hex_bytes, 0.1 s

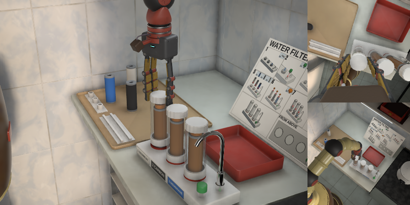R 11 474 1063, 0 100 1, 72 0 -69, 54. Base. Camera 1471, -1 42 91, 100 1 0

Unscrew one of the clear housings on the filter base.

8008008008057F9530A89800800800
